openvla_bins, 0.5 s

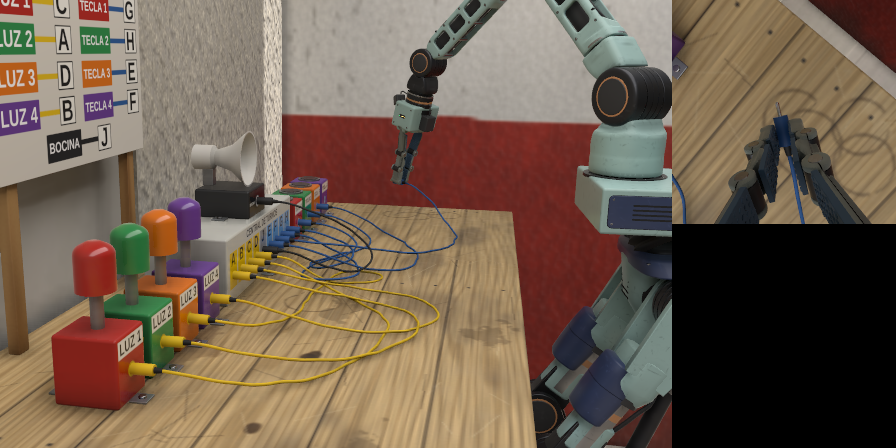R 160 -122 1939, -19 90 38, 72 -14 68, 12. Base. Camera 1205, 1 -98 -22

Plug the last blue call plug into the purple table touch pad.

68 134 119 130 54 112 0 128 128 128
